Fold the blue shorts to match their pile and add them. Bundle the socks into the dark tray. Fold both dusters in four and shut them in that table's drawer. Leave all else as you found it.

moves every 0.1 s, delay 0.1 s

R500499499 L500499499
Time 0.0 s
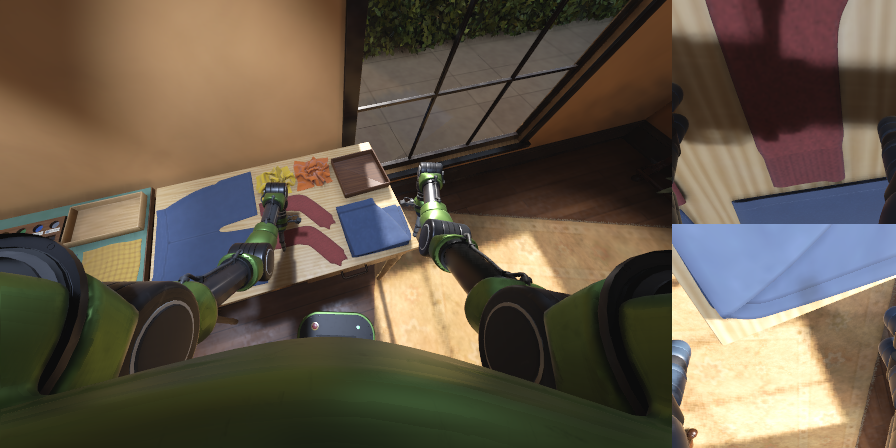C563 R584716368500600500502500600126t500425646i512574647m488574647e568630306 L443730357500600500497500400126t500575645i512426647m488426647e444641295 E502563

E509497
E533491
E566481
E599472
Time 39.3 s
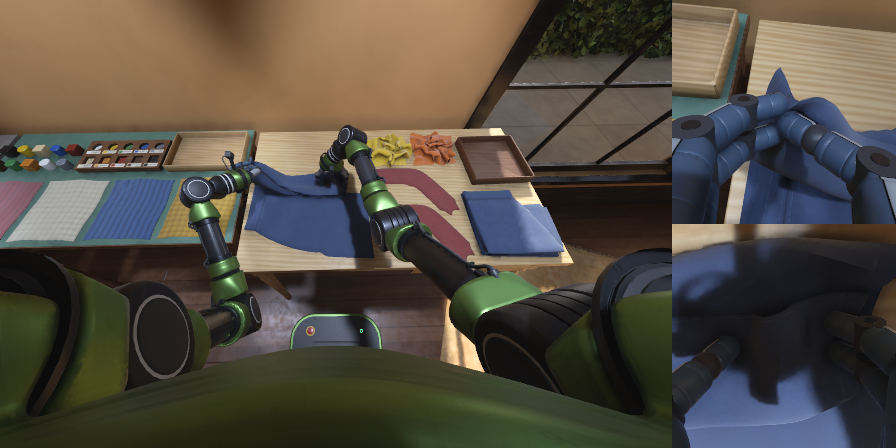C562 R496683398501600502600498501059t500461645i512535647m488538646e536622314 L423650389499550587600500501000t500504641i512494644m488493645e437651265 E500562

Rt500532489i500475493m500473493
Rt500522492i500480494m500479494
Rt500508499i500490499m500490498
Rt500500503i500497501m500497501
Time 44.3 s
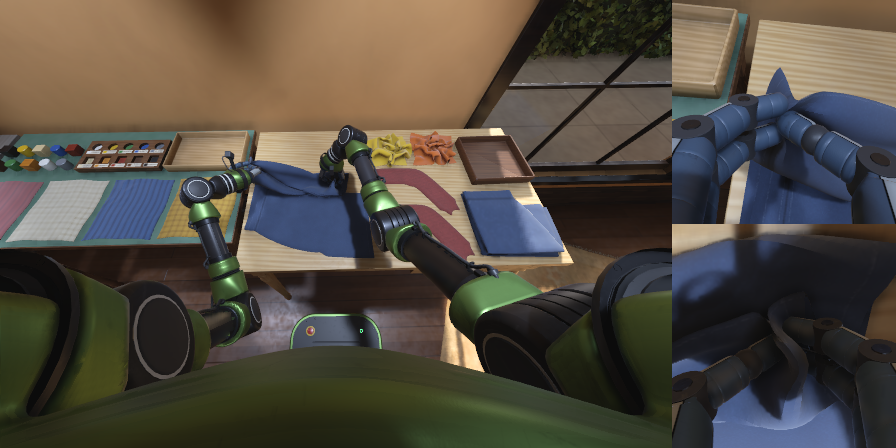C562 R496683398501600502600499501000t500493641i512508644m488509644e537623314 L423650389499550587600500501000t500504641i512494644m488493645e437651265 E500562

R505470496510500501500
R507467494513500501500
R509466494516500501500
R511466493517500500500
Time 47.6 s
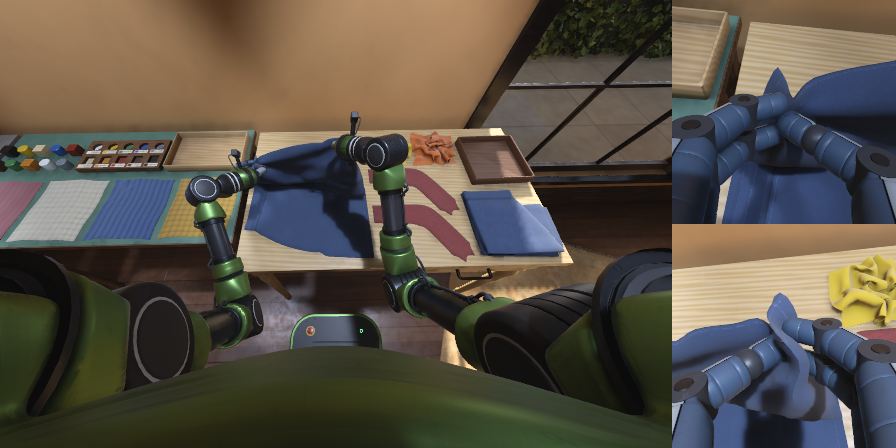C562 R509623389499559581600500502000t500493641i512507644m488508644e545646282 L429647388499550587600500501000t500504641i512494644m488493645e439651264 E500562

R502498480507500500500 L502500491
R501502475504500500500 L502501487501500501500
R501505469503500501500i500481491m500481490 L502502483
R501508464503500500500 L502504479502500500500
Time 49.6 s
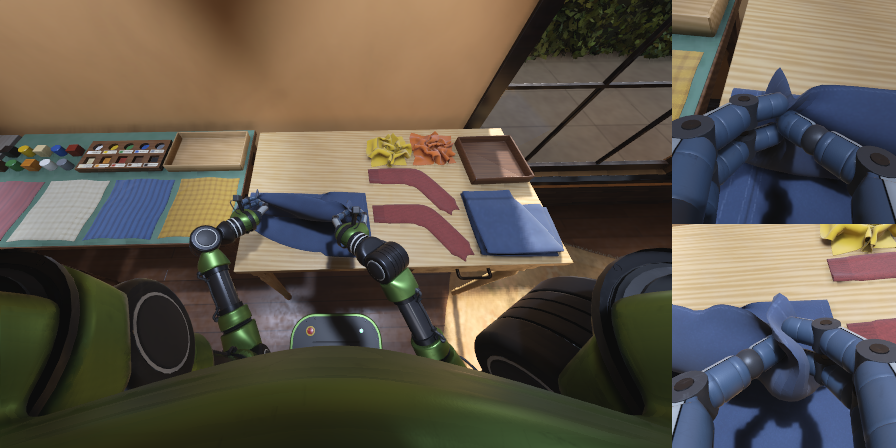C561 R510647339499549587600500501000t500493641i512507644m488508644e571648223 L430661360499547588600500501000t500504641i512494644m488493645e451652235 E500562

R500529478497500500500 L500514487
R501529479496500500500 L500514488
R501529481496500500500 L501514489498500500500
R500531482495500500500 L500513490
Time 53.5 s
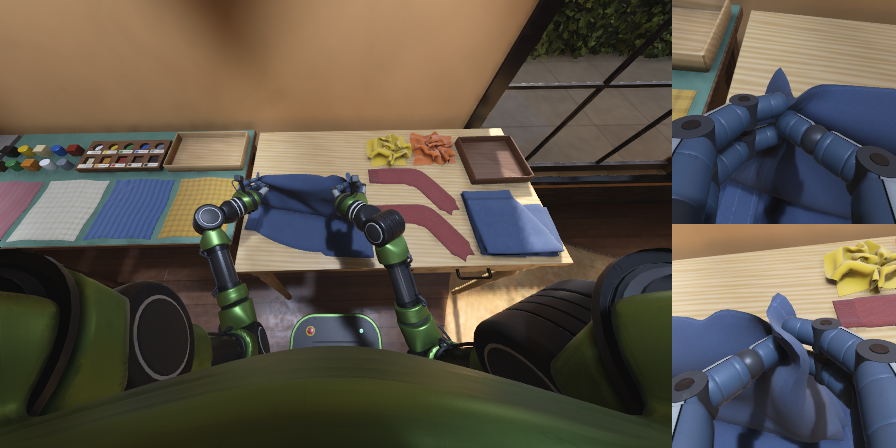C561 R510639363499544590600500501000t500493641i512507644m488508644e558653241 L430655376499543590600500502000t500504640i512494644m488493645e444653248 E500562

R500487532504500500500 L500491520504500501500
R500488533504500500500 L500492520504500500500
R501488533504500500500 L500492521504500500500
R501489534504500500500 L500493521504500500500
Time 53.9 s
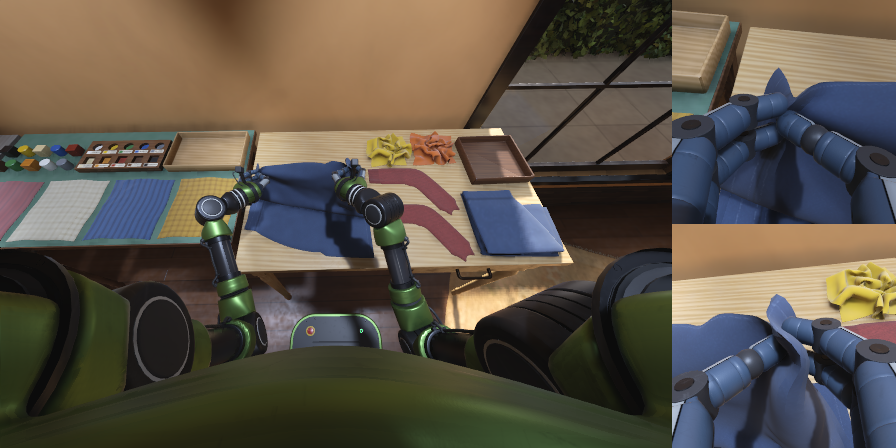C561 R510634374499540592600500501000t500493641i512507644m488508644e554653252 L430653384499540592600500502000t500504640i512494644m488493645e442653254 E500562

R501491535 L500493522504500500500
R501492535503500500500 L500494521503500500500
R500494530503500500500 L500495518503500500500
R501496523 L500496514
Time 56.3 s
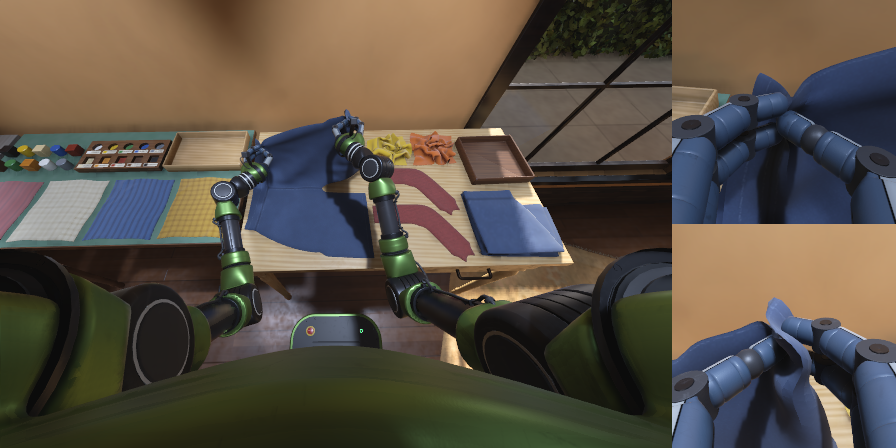C562 R509622413499510599600500501000t500494641i512507644m488508644e547647279 L429650410499510599600500502000t500504640i512494644m488493645e438650271 E500562

hold
L501499499500500500500
hold
hold
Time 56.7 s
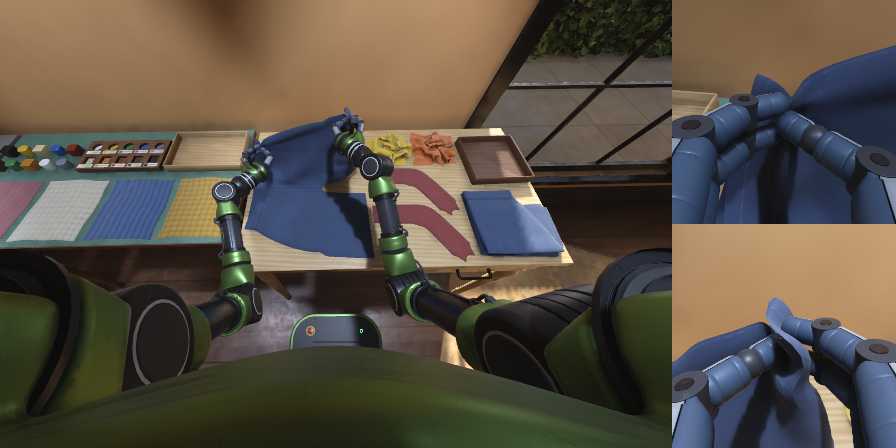C562 R509622414499509600600500501000t500493641i512507644m488508644e547647280 L429650410498509600600500502000t500504640i512494644m488493645e437649271 E500562

hold
R500499500 L500499500 B499500500
R500499501 L500499502 B497500500
R500499504 L500499504 B495500500
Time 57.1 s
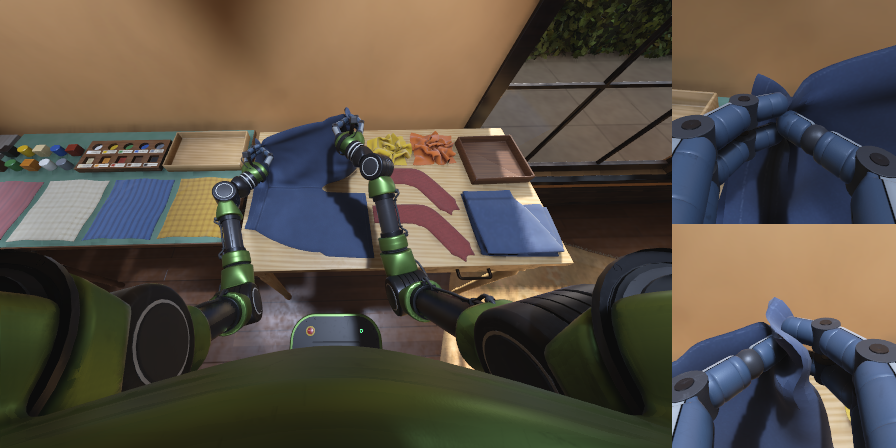C562 R509622414499509600600500501000t500494641i512507644m488508644e547647280 L429650410498509600600500502000t500504640i512494644m488493645e437649271 E500562

R501498506 L501498506 B493500500
R501498509 L501498509 B491500500
R501498511 L501499511 B490500500
R501499513 L500499514 B488500500
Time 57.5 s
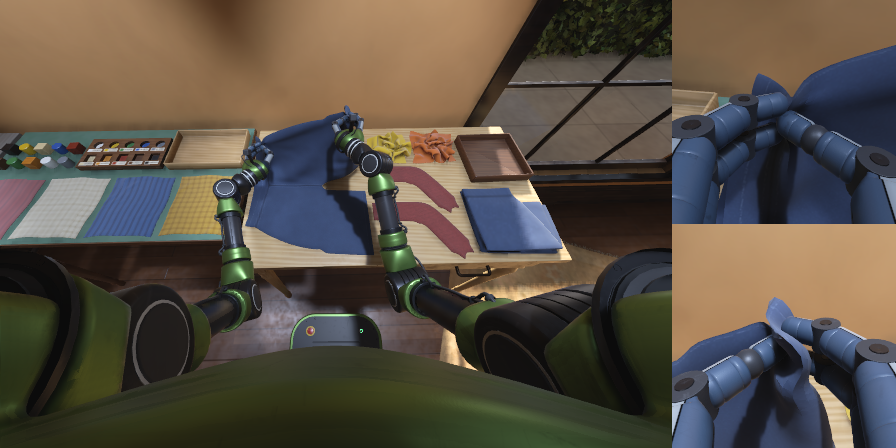C562 R509622417499509600600500501000t500494641i512507644m488508644e547646282 L430650413498509600600500502000t500504640i512494644m488493645e437649274 E500562

R501499516 L500499516 B486500500
R501499517 L500499517 B485500500
R501498517 L500498517 B485500500
R501498518 L500498518 B485500500
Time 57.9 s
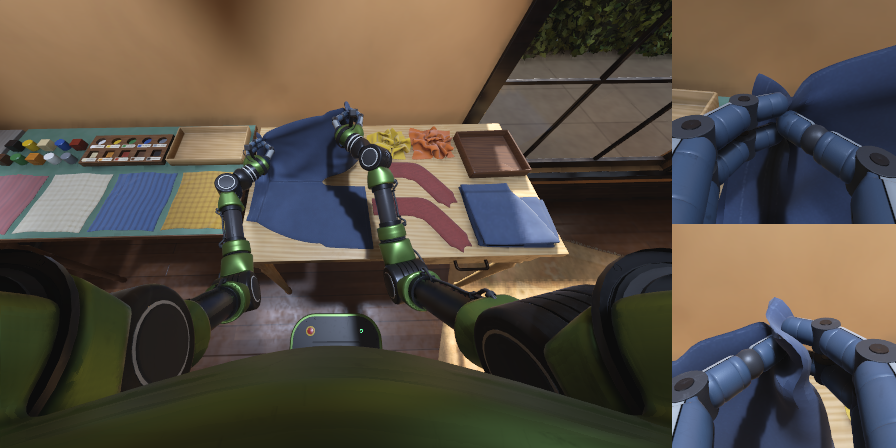C562 R509622423499509600600500501000t500494641i512507644m488508644e546644287 L429650419498509600600500502000t500504640i512494644m488493645e436647279 E500562

R501499519 L501499519 B485500500
R501499519 L501499519 B484500500
R501499518 L501499518 B485500500
R501498516 L500498517 B486500500
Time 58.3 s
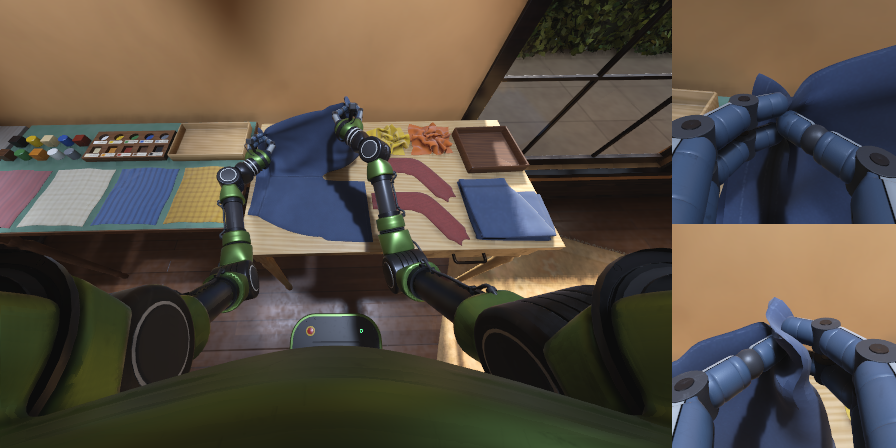C562 R509622429499509600600500501000t500494641i512507644m488508644e545641293 L430650426498509600600500502000t500504640i512494644m488493645e435644286 E500562

R501498516 L500499516 B487500500
R501500515 L500499515 B488500500
R501499513 L500499513 B489500500
R501499510 L500498511 B491500501
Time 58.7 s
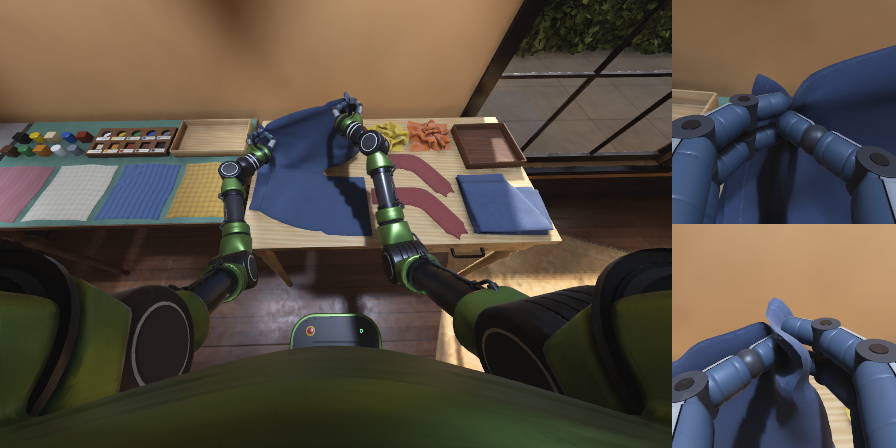C562 R509622435499509600600500501000t500494641i512507644m488508644e545638298 L429650432498509600600500502000t500504640i512494644m488493645e434641292 E500562

R501498508 L501499508 B493500501
R501499506 L501498505 B496500500
L501500503 B498500499
hold
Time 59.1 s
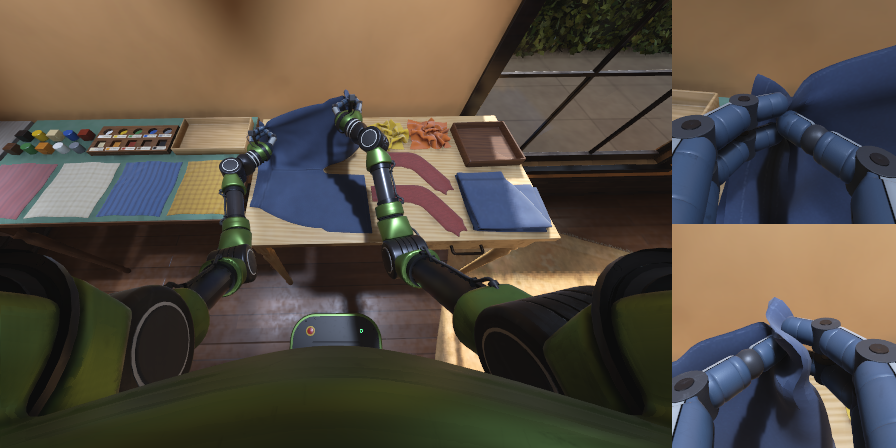C562 R509622439499509600600500501000t500494641i512507644m488508644e545636300 L429650435498509600600500502000t500504640i512494644m488493645e433639295 E500562

hold
hold
hold
hold
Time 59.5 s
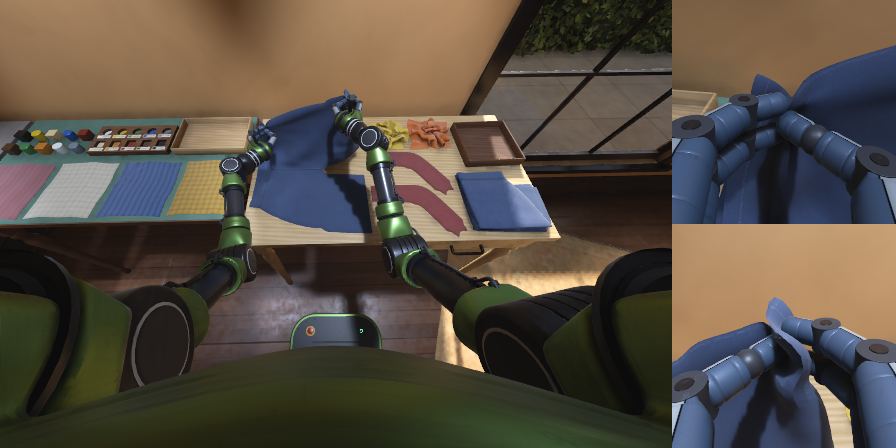C562 R509622439499509600600500501000t500493641i512507644m488508644e544636300 L429650435498509600600500502000t500504640i512494644m488493645e433639295 E500562

hold
hold
hold
hold
R501500492503500500500 L501498494503500500500
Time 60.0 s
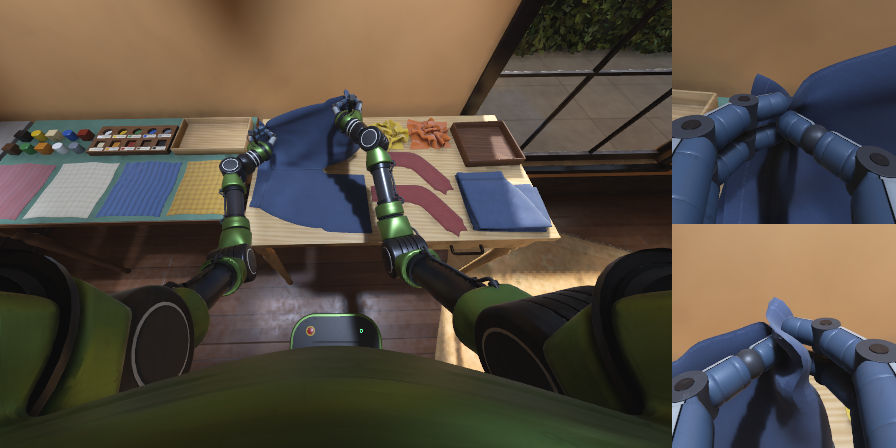C562 R509622439499509600600500501000t500493641i512507644m488508644e544636300 L429650435498509600600500502000t500504640i512494644m488493645e433639295 E500562

R501501485505500500500 L501499489505500500500
R502505476509500500500 L501500482509500500500
R502506469512500500500 L500500478512500500500
R502509465514500501500 L500500475514500500500
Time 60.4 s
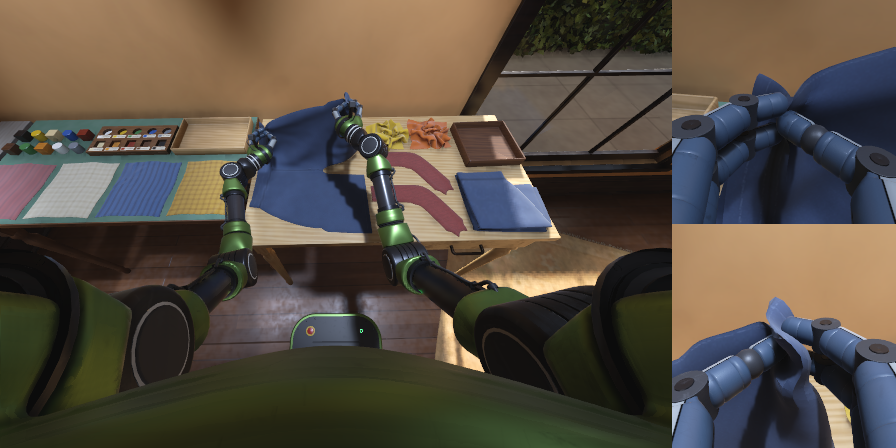C562 R509623433499502600600499501000t500494641i512507644m488508644e545638296 L430650431498502600600500502000t500504640i512494644m488493645e434640292 E500562

R502509464515500501500 L500500474515500501500
R502511465515500501500 L501500475515500501500
R502512466515500500500 L501500475515500500500
R502512466512500500500i500481490 L501501476512500500500
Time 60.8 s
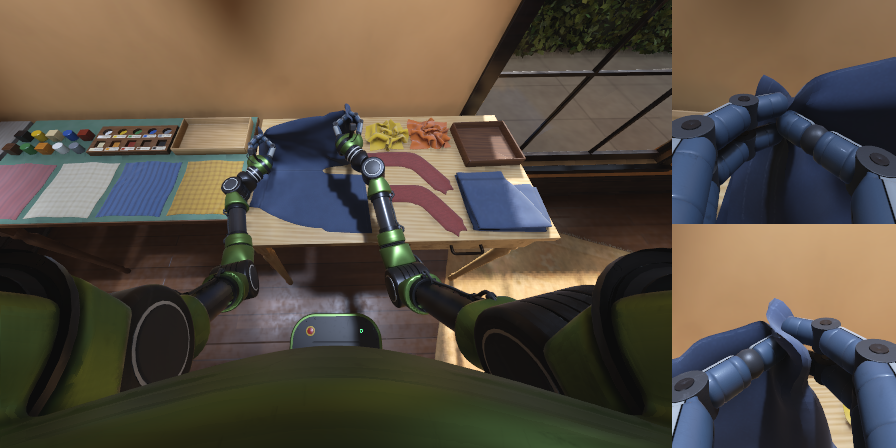C562 R510626422498486599600500502000t500494641i512507644m488508644e547645284 L430650423498485599600500502000t500504640i512494644m488493645e435644286 E500562

R502513466509501500500 L501502476509500500500
R501514466506500500500 L501503476506500500500
R501516467505500500500 L501504476505500500500
R501517468505500500500 L501506476504500500500
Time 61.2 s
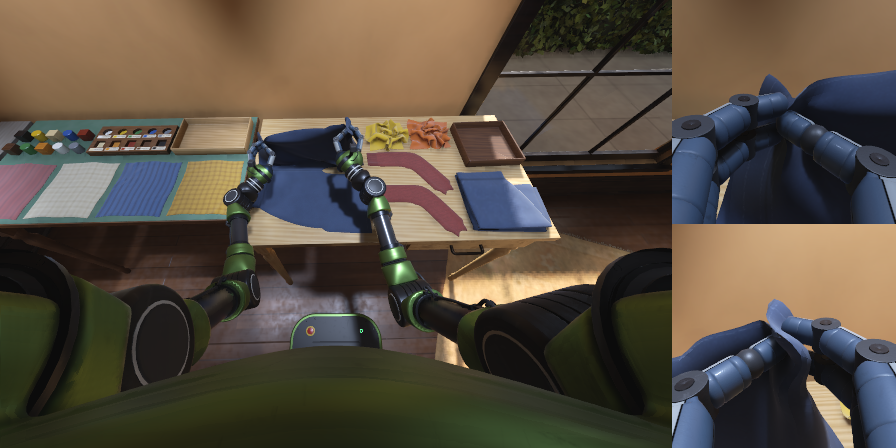C562 R510631410499476597600500501000t500494641i512507644m488508644e549649274 L430651415499475597600500501000t500504640i512494644m488493645e436646280 E500562

R501518469504500500500 L501508477504500500500
R501519469504500500500 L500509478504500500500
R501519469504500500500 L500509479504500500500
R500520469502500500500 L500509480501500500500
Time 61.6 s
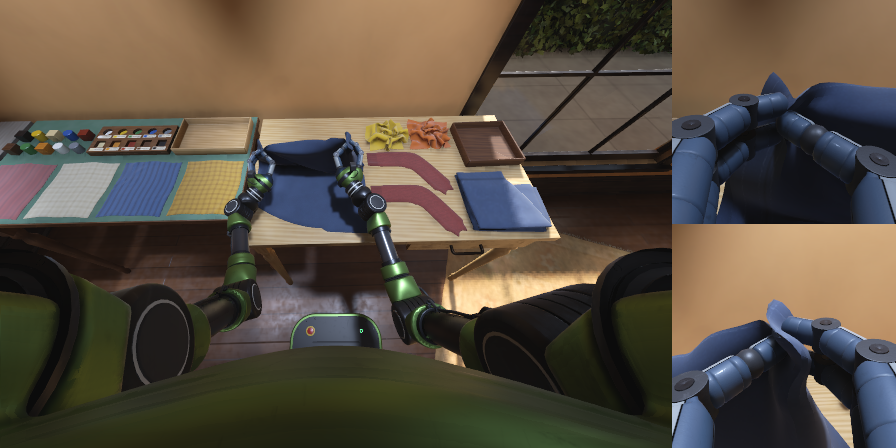C562 R510637400499471596600500501000t500494641i512507644m488508644e551651264 L430654408498471596600500502000t500504640i512494644m488493645e437649274 E500562

R500520470500500500500 L501509481499500500500
R501521471498500500500 L501509482496500500500
R501521471497500500500 L501509482495500500500
R501522471496500500500 L501510483495500500500
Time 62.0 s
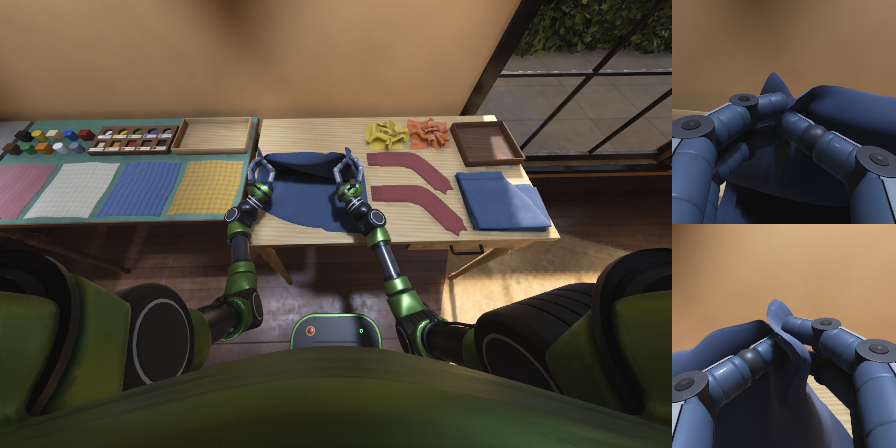C562 R510645390499472596600500501000t500494641i512507644m488508644e553653255 L430657401499473596600500501000t500504640i512494644m488493645e438650268 E500562

R501523472496500500500 L500511483495500500500
R501523473496500500500 L500511485495500500500
R501523473496500500500 L500511485494500500500
R500524473495500500500 L501510486493500500500
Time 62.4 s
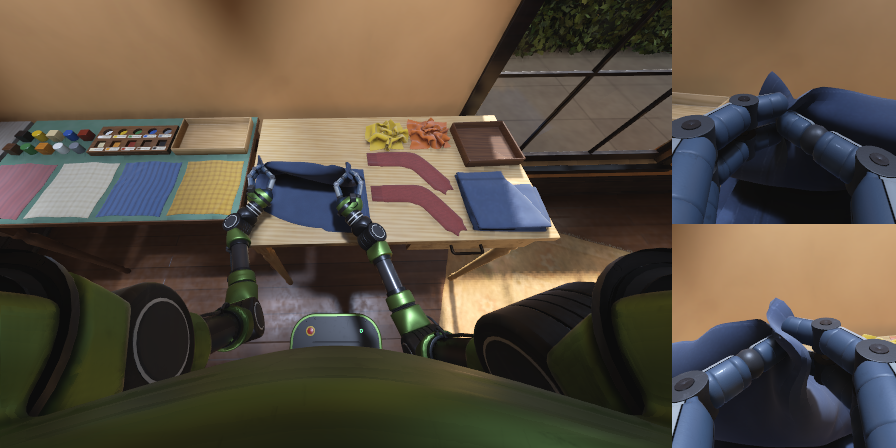C561 R511653381499477597600500501000t500494641i512507644m488508644e555653247 L430662396499479598600500501000t500504640i512494644m488493645e440652263 E500562

R500525474495500500500 L501511486492500500500
R501525475494500500500 L501511487492500500500
R501525476494500500500 L500512487492500500500
R501521479495500500500 L500509490493500500500
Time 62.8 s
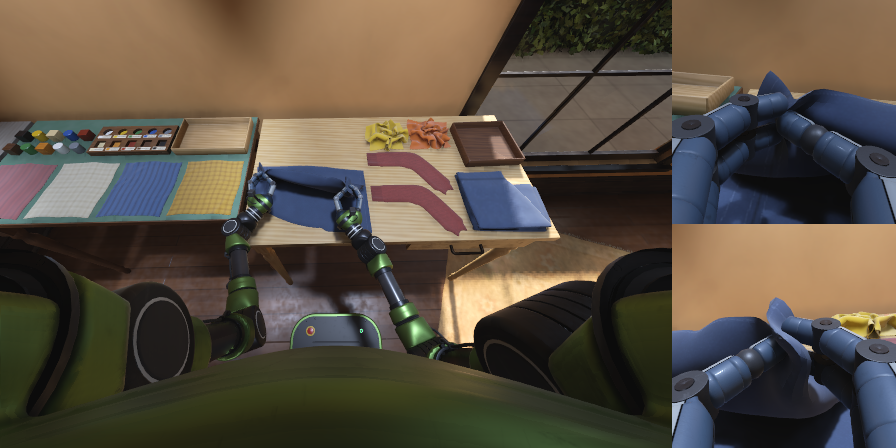C561 R511662372499483599600500501000t500494641i512507644m488508644e558653240 L430666392499488599600500501000t500504640i512494644m488493645e441652258 E500562

R500516484496500500500 L500508492494500500500
R500510490
hold
hold
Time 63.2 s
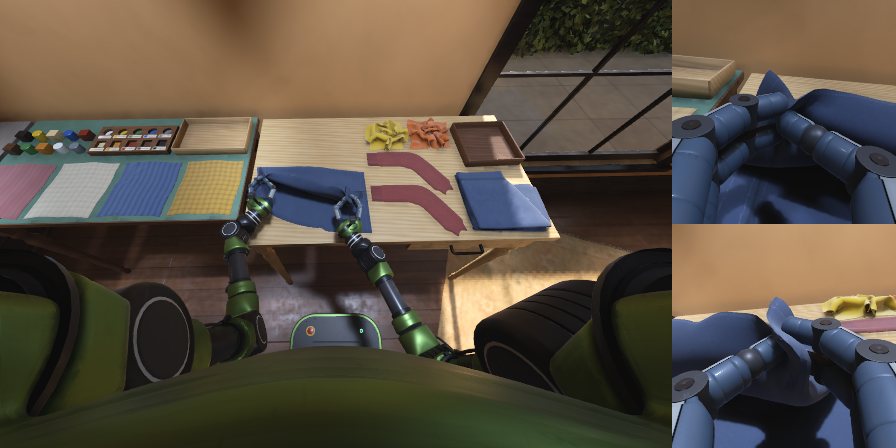C561 R510667368499487599600500501000t500494641i512507644m488508644e560652235 L430669390499495600600500501000t500504640i512494644m488493645e442653255 E500562

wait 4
L501499498
hold
hold
L500498499
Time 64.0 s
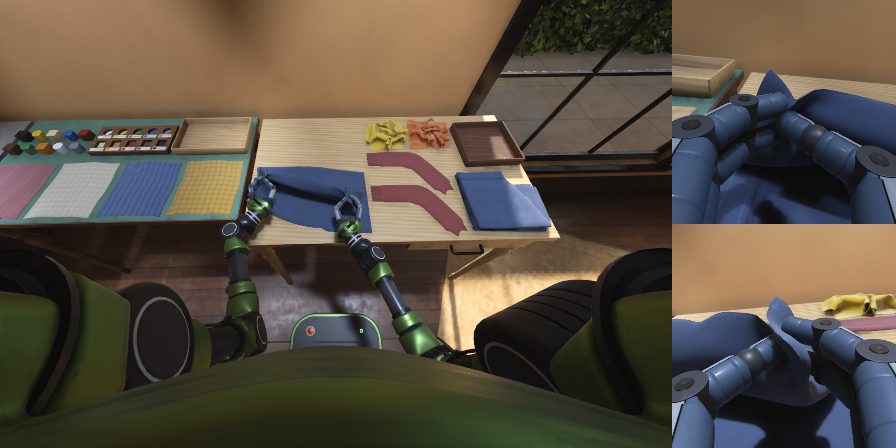C561 R511668367499488599600500501000t500494641i512507644m488508644e560652235 L430669389499495600600500501000t500504640i512494644m488493645e442653254 E500562

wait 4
R501500497 L500500497
R501501494501500500500 L501501495
R501503491502500500500 L501501492
R500504489502500500500 L501502490
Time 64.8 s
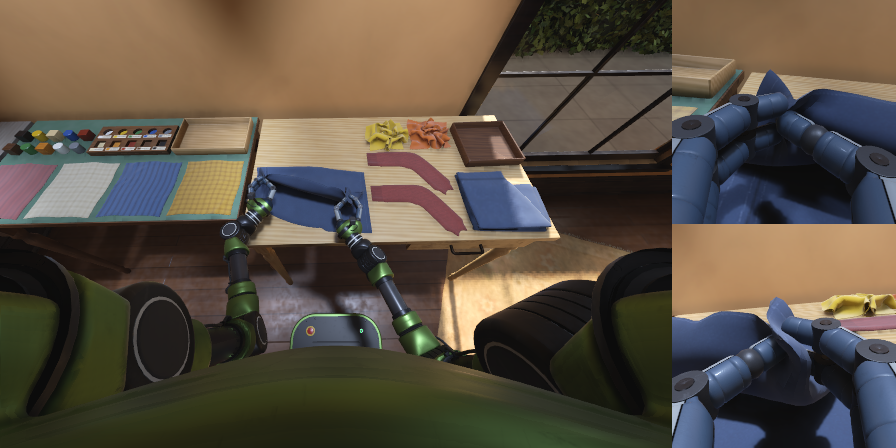C561 R511668367499487599600500501000t500494641i512507644m488508644e560652235 L430669389499495600600500501000t500504640i512494644m488493645e442653254 E500562

R501505488503500500500 L500502489
R501504488503500500500 L500502489
R501504489503500500500 L500502491
R501502491 L500502493
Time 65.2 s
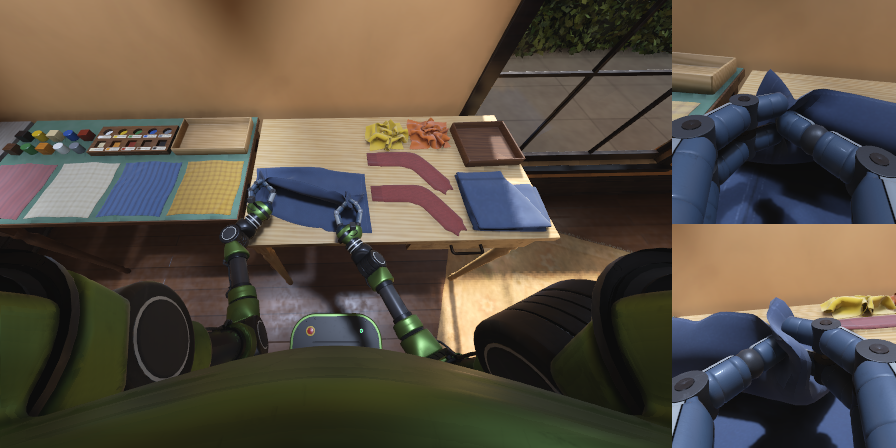C561 R511669363499484599600500501000t500494641i512507644m488508644e561652233 L430670386499495600600500501000t500504640i512494644m488493645e443653251 E500562

L500501495
R500500497
hold
hold
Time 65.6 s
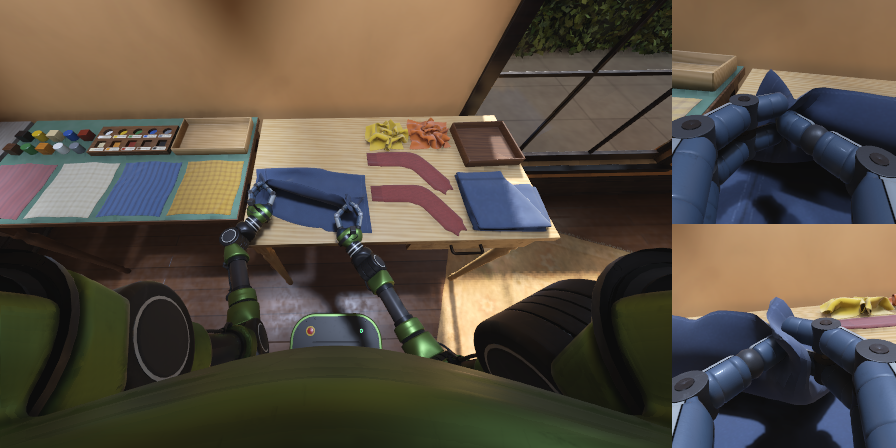C561 R511670361499483599600500501000t500494641i512507644m488508644e562651232 L430671384499495600600500501000t500504640i512494644m488493645e444653250 E500562

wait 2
Lt500482490i500517491m500519491
R501499498 Lt500485492i500514493m500516492
Rt500520488i500482491m500481491 Lt500487493i500513494m500515493
R501500497t500512494i500489495m500488495 L499499498t500494498i500507497m500508496
R501500497t500496502i500504500m500503500 Lt500507503i500495501m500497500
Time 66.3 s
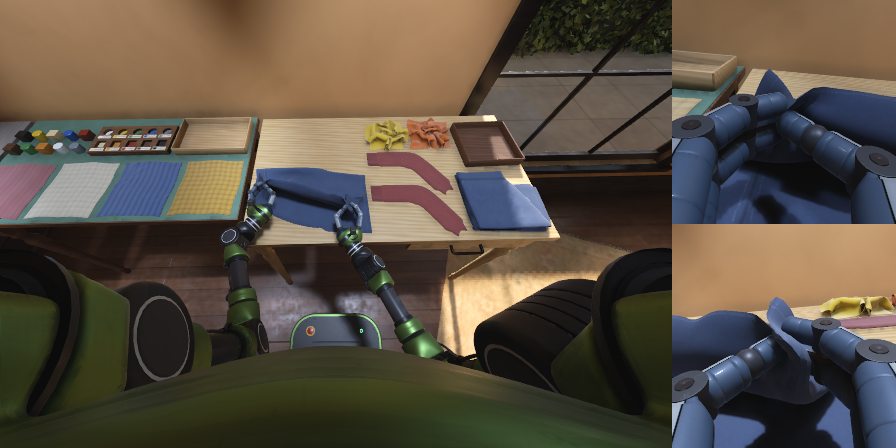C561 R511670361499483599600500501000t500494641i512507644m488508644e562651232 L430670384499495600600500501000t500504641i512494645m488493645e444653250 E500562

R502500497t500487504i500511502m500510502 L499499498t500515505i500488502m500489502
R502499497t500485505i500513502m500512502 L499499498t500515505
R502499497t500481504i500515502m500515502 L499499498t500517503i500486501m500486501
Rt500491502i500508501m500508501 L499499498t500506500i500495500m500494500
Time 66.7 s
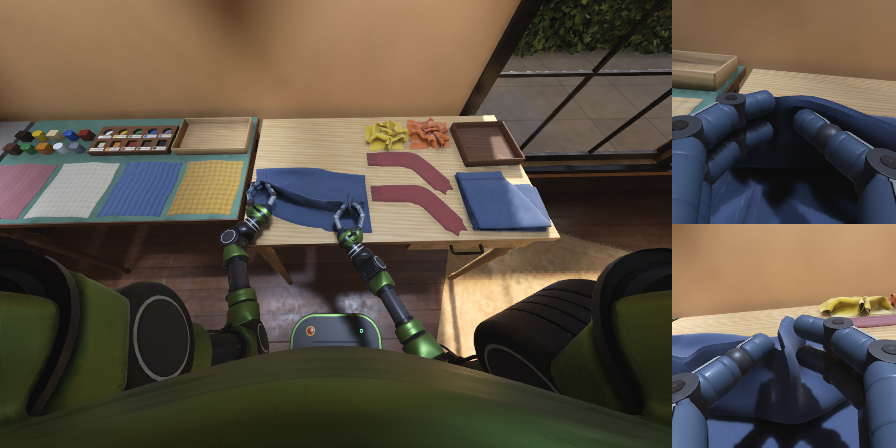C561 R511670360499483599600500501018t500482645i512517646m488517646e562651231 L430670384499495600600500501016t500517645i512484647m488484647e444653250 E500562

R501499497t500492500i500509500m500509500 L499499498t500510500i500490500m500490500
R502499497t500497499i500504500m500504500 L499499498t500503500i500496500m500496500
Rt500493499i500508500m500508500 L499499498t500510500i500490500m500490500
R502500497t500496500i500504500m500504500 L499499497t500504500i500496500m500496500
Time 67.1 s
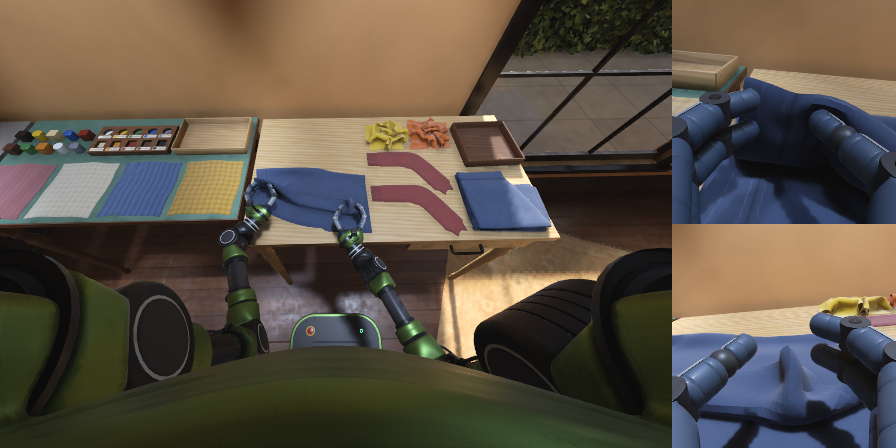C561 R512670360499483599600500501037t500472646i512526646m488526647e563651230 L429670383499495600600500501034t500526646i512475647m488475647e444653249 E500562

Rt500492500i500509500m500509500 L499500497t500510500i500490500m500490500
R501500497t500496500i500505500m500505500 L499500498t500504500i500496500m500496500
Rt500493500i500508500m500508500 L499500498t500508500i500491500m500491500
R501499498 Li500494500m500494500
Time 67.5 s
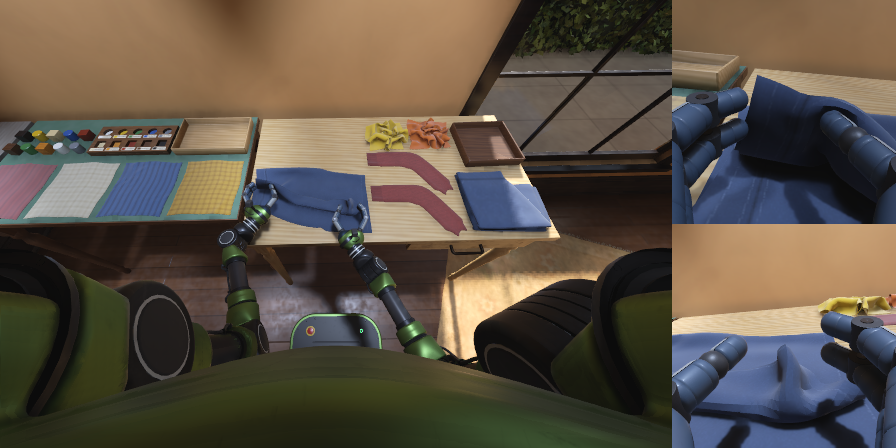C561 R512670359499483599600500501051t500465645i512533646m488533647e563651230 L429671383499495600600500501050t500534646i512467647m488467647e444653249 E500562

hold
hold
hold
hold
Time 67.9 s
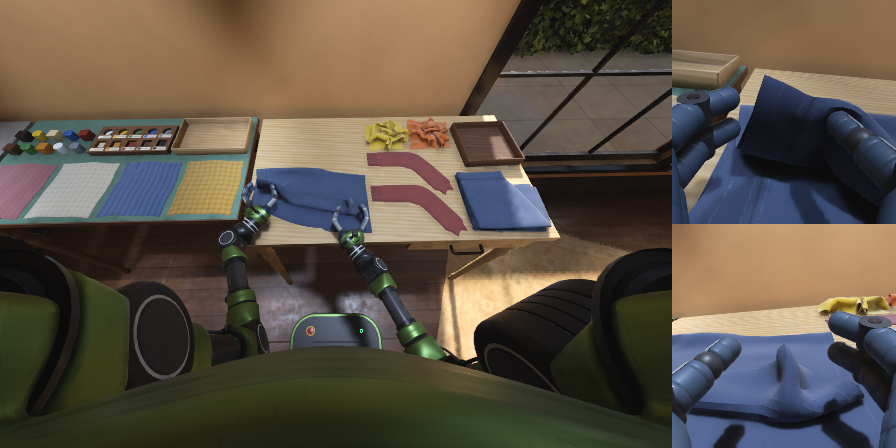C561 R512670359499483599600500501059t500461646i512538646m488538647e563651229 L429671383499495600600500501059t500539646i512462647m488462647e444653249 E500562

hold
hold
hold
R500498499497500500500t500498500i500501500m500501500 L500499492499500500500
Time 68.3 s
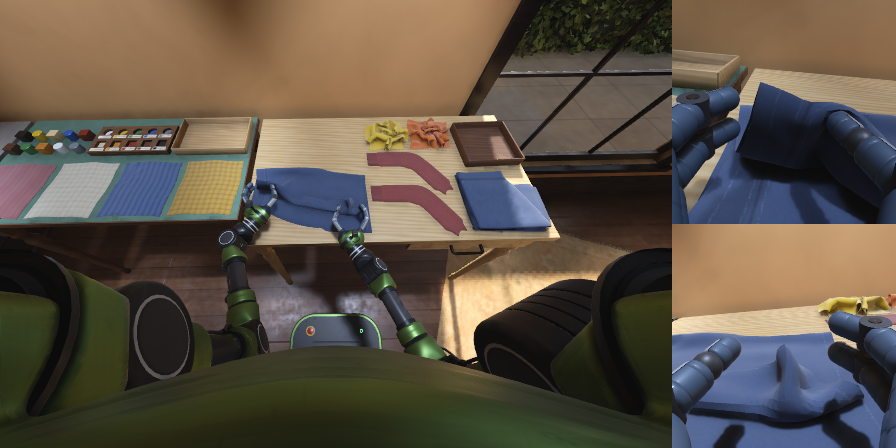C561 R512670359499483599600500501060t500461646i512538646m488538647e563651229 L429671383499495600600500501059t500539646i512462647m488462647e444653249 E500562

R500496499494500500500t500496500i500503500m500503500 L500499483498500500500
R500493498490500500500t500497500 L500499471497500500500
R500491498486500500500t500496500i500504500m500504500 L501499465496500500500
R500489499485500500500 L501499467495500500500
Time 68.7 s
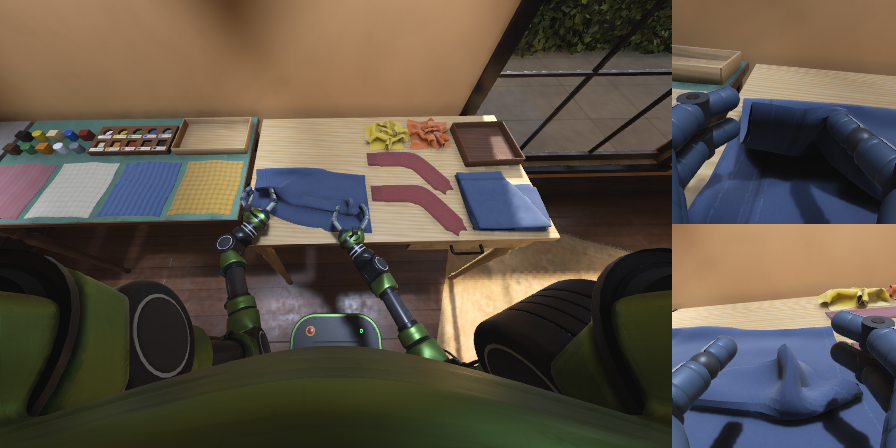C561 R512669359498491600600500502065t500458646i512540646m488540647e564650228 L428671376499498600600500501060t500539646i512462647m488462647e446653245 E500562

R501489499485500500500t500499500 L501499473495500500500t500502500i500498500m500498500
R501489500485500500500t500497500i500503500m500503500 L501497482492500500500
R501489501484500500500 L502494488488500500500
R500489503483500500500t500496500i500504500m500504500 L504490493485500500500t500503500i500497500m500497500
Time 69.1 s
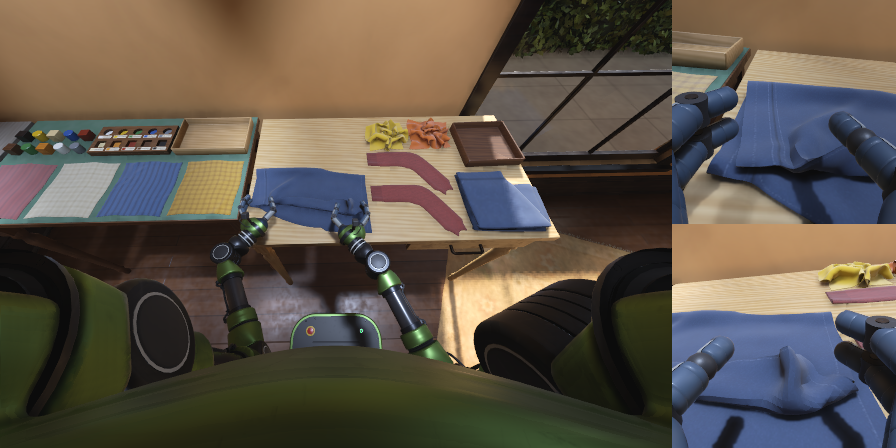C561 R512666359498509600600500502070t500456646i512543646m488543647e565650225 L429670368499506600600500501062t500540646i512461647m488461647e450652237 E500562

R500488505483501500500t500498500 L507486495483500500500
R500488507482501500500t500497500i500503500m500503500 L510482496481500500500t500504500i500496500m500496500
R500488508482501500500 L511479496481500500500
R500489510482501500500t500497500i500503500m500503500 L513478497481500500500t500504500i500495500m500495500
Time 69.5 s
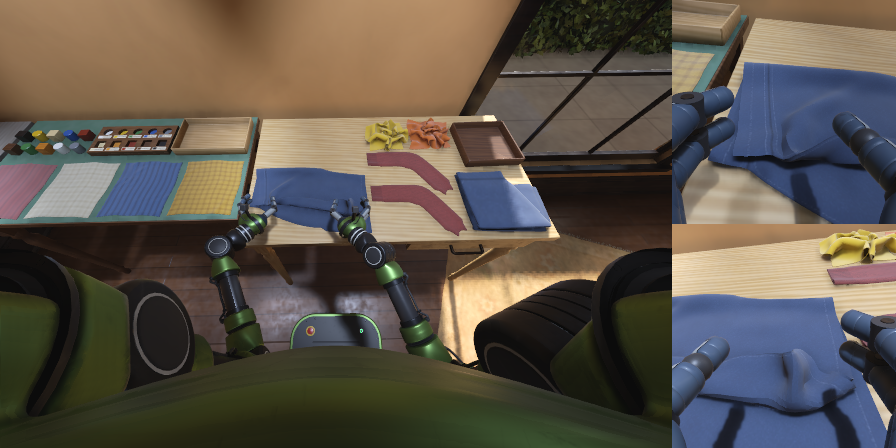C561 R511662361498529596600500502077t500453646i512546646m488546647e564650228 L431666366499526596600500501068t500543646i512458647m488458647e451652234 E500562

R500489511482501500500 L514478498481500500500
R499490511482501500500t500497500i500504500m500504500 L515481498480500499500t500505500i500495500m500495500
R499492511482500500500 L515485499480500499500i500497500m500497500
R500494512481500499500t500496500i500504500m500504500 L515490501480500500500t500505500i500496500m500496500
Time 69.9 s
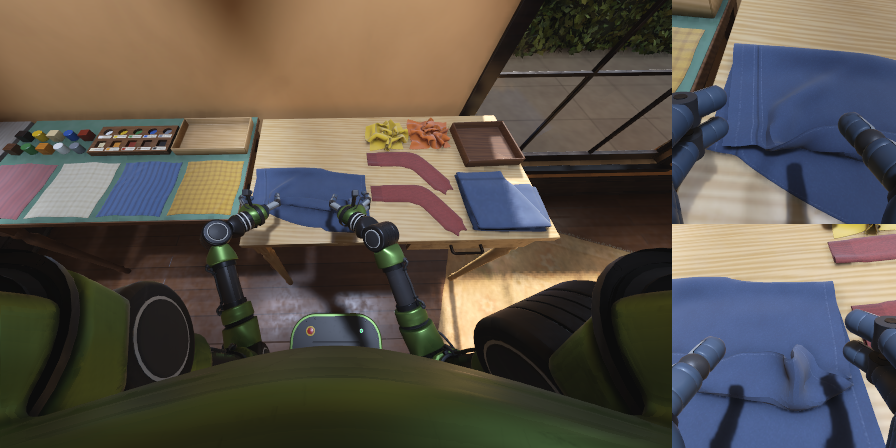C561 R511659365499548588600501501082t500450646i512549647m488549647e560652236 L436660366499548588600500501077t500547646i512453647m488453647e449652237 E500562

R500496513481500499500 L516494503481500500500
R500497513481500500500t500496500i500503500m500503500 L516496506481500500500t500504500i500495500m500495500
R500498514481500500500 L517497511481500500500
R500497515480500500500t500497500i500503500m500503500 L518497515480500500500t500504500i500495500m500495500
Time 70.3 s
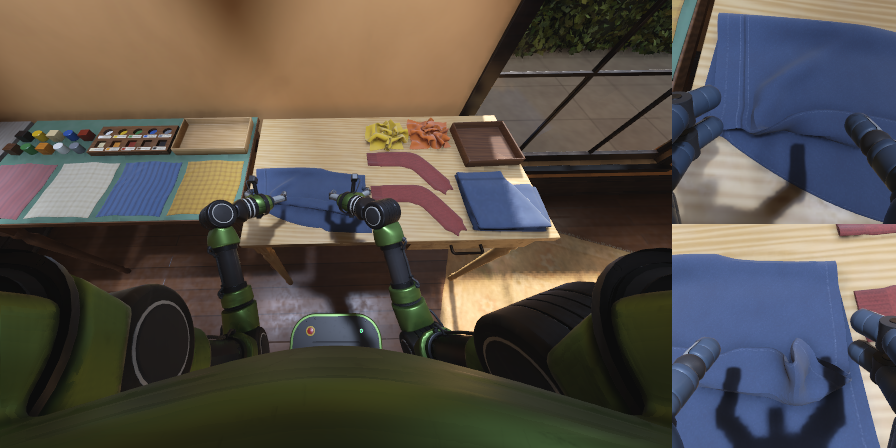C561 R511659369499566575600500501090t500446646i512552647m488553647e555653249 L442658367499566575600500501086t500552646i512449647m488449647e445653245 E500562

R500497516480500499500i500503500 L519498520480500499500
R501497518480500500500t500497500i500504500m500504500 L520498523481500499500t500505500i500496500m500496500
R500498518480500500500 L520498526481500500500i500497500m500497500
R500498517482500500500t500497500i500503500m500503500 L520497524482500500500t500504500i500496500m500496500
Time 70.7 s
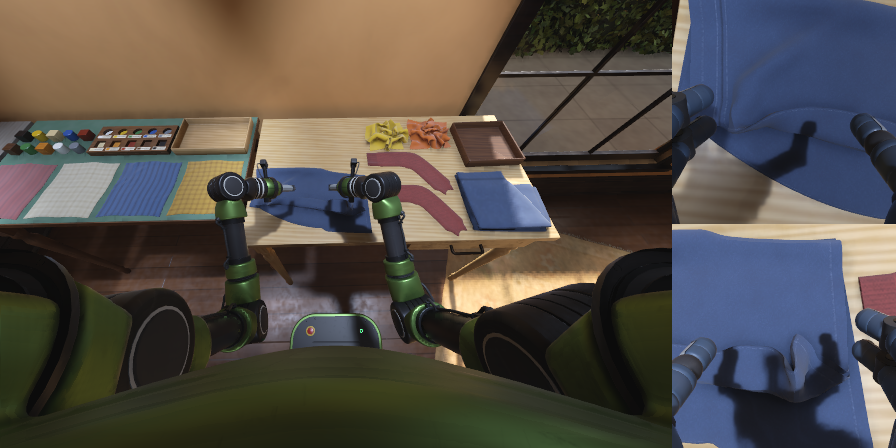C561 R511659374499582557600500501096t500443646i512556647m488556647e550651265 L448659373499582557600500501094t500556646i512445647m488445647e442652262 E500562

R500498514486500500500 L517496521485500500500
R500498509490500500500 L512497514490500500500
R501498504
hold
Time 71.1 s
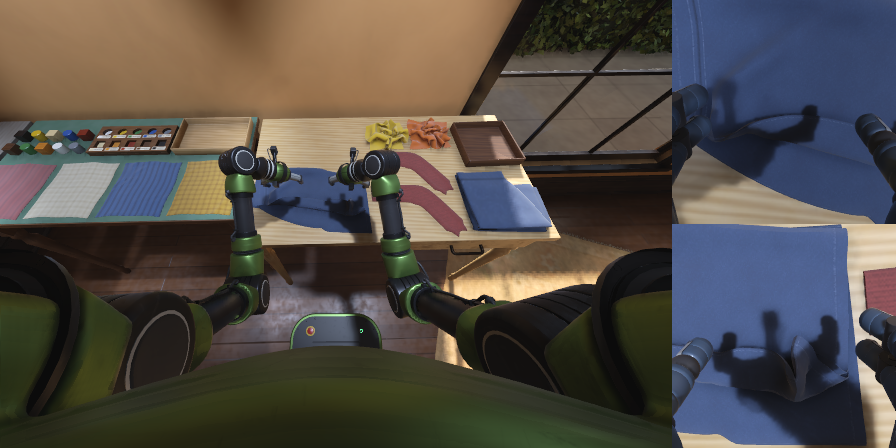C562 R511659378499590543600500501100t500441646i512558647m488558647e547647278 L453658380499590543600500501100t500559646i512442647m488442647e442648278 E500562

L501499499
hold
hold
hold
hold
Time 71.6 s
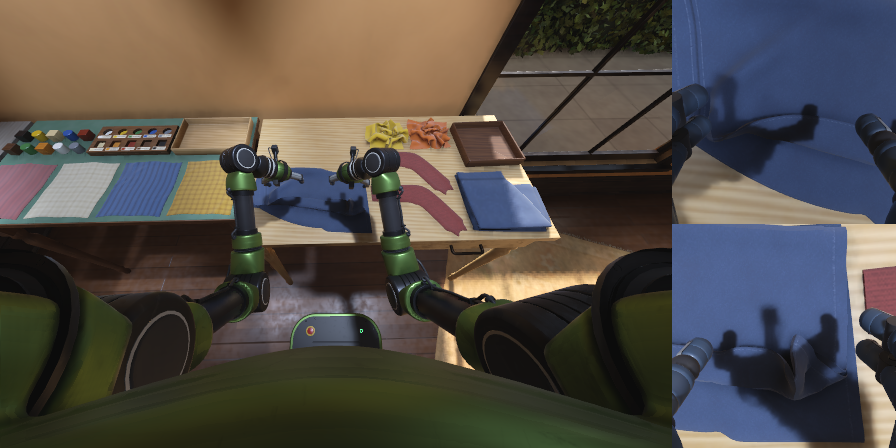C562 R511658379499591542600500501100t500441646i512558647m488558647e547647280 L454658380499591542600500501100t500559646i512442647m488442647e442647280 E500562

R498502503499500500500t500502500i500498500m500499500 L502502503498500500500t500498500i500502500m500502500
R496505508497500500500t500510501i500492501m500493501 L505506506497500500500t500489501i500508501m500508501
R493511514494500500500t500504500i500496500m500496500 L508511511494500500500t500496500i500504500m500504500
R492515517492500500500t500504500i500496500m500496500 L510515514493500500500t500497500
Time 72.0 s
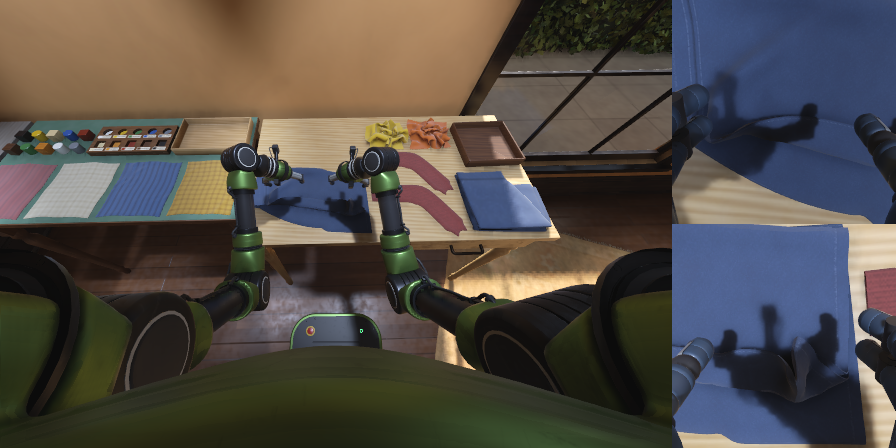C561 R510659380499591541600500501096t500443646i512556647m488556647e547646282 L454659381499591541600500501096t500557646i512444647m488444647e442647281 E500562

R491518518492500500500t500502499i500497499m500498499 L510517515492500500500t500487499i500511500m500511500
R492519516492500500500t500503499i500496499m500497499 L509519513492500500500t500497499i500503499m500503499
R493520512492500500500t500504500i500496500m500496500 L508519509491500500500t500497499i500504499m500504499
R494520509491500500500t500505500i500495500m500495500 L507519507491500500500t500495500i500504500m500504500
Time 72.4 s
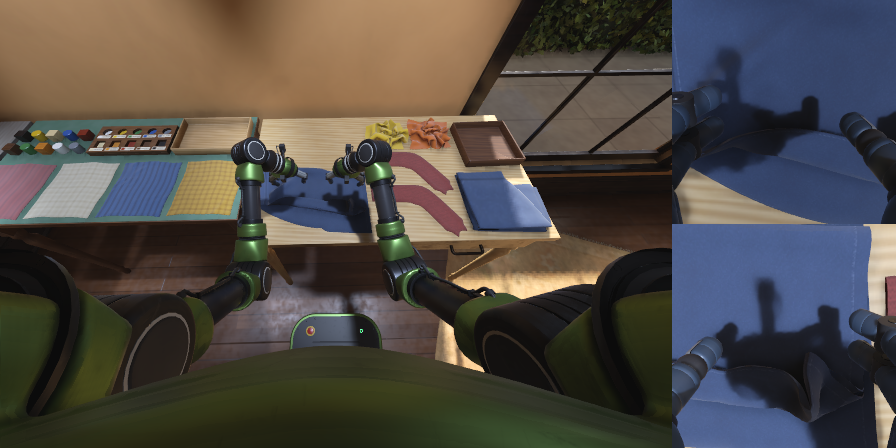C562 R508665386500595532600500501085t500449646i512550646m488551647e545642289 L457665386499595532600500501077t500546646i512452647m488452647e443644287 E500562

R495520507491500500500t500505500i500495500m500495500 L505520505491500500500t500483499i500513500m500513500
R496521505491500500500t500505500i500495500m500495500 L504521504492500500500t500499500i500501500m500501500
R498522503491500500500t500501500i500499500m500499500 L503523501491500499500t500492499i500508499m500508499
R499524500491500500500t500510499i500492500m500492500 L502524499491500499500t500507500i500498500m500498500
